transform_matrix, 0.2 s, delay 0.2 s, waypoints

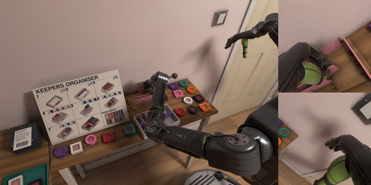R 450 -333 1077, 0 0 -100, 100 0 0, 96, tips 15 -12 123, 21 106 124, 4 106 125, -13 107 122, -28 104 102. L 638 96 826, 0 1 -100, -99 15 0, 0, tips 15 -40 124, 24 -54 125, 7 -54 125, -10 -40 62, -21 -40 55. Base. Camera -24 613 1621, 61 -39 -69, -54 -84 -1
right matrix: 0.000 1.000 -0.002 0.450 1.000 0.000 0.002 -0.333 0.002 -0.002 -1.000 1.077; gripper: 0.096; thumb: 0.015 -0.012 0.123; index: 0.021 0.106 0.124; middle: 0.004 0.106 0.125; ring: -0.013 0.107 0.122; little: -0.028 0.104 0.102
left matrix: -0.150 -0.989 0.001 0.638 -0.989 0.150 0.010 0.096 -0.010 0.001 -1.000 0.826; gripper: 0.000; thumb: 0.015 -0.040 0.124; index: 0.024 -0.054 0.125; middle: 0.007 -0.054 0.125; ring: -0.010 -0.040 0.062; little: -0.021 -0.040 0.055
base: 0.000 0.000 0.000

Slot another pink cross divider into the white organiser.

right matrix: 0.000 1.000 -0.001 0.450 1.000 0.000 0.000 -0.333 0.000 -0.001 -1.000 1.077
left matrix: -0.154 -0.988 0.002 0.638 -0.988 0.154 0.012 0.097 -0.012 -0.001 -1.000 0.864; thumb: 0.016 -0.052 0.120; index: 0.022 -0.048 0.123; middle: 0.006 -0.047 0.122; ring: -0.010 -0.041 0.057; little: -0.021 -0.041 0.052
base: 0.000 -0.001 0.000
